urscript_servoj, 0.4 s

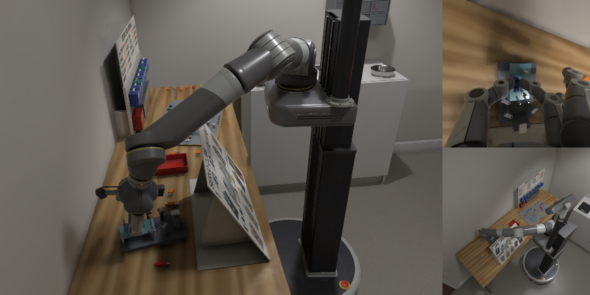R joints -74 70 -44 63 7 65 96, 572 507 934, 29 -18 -94, 26 -93 26, 5, tips 0 -15 175, 30 99 175, 0 14 177, -30 100 175. Torso joints 850. Base. Camera 289 1281 1611, 3 -87 -50, -100 -2 -4
servoj([-1.2889, 1.2132, -0.7661, 1.1035, 0.1236, 1.1421, 1.6782])
rq_move(246)
set_thumb([0.000, -0.015, 0.175])
set_index([0.030, 0.099, 0.175])
set_middle([0.000, 0.014, 0.177])
set_ring([-0.030, 0.100, 0.175])
set_torso([0.850])
set_base([0.000, 0.000, 0.0000])

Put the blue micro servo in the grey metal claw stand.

servoj([-1.2869, 1.2182, -0.7639, 1.1030, 0.1269, 1.1354, 1.6803])
rq_move(255)
set_thumb([0.000, 0.006, 0.164])
set_middle([0.000, -0.019, 0.159])
set_ring([-0.030, 0.099, 0.175])
set_base([0.000, 0.000, -0.0001])
